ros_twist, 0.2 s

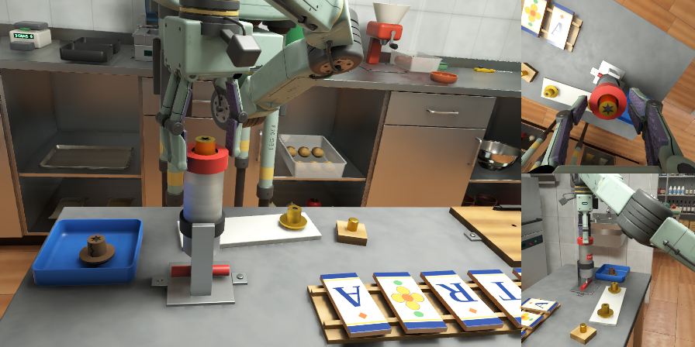R 723 -193 206, 0 0 -100, 28 -96 0, 67. Camera 1185 -294 386, -85 33 -41, 32 94 9

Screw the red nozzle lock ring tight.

twist: {linear: {x: 0.002, y: -0.001, z: 0.000}, angular: {x: -0.01, y: 0.00, z: 1.99}}
gripper: {position: 0.067}
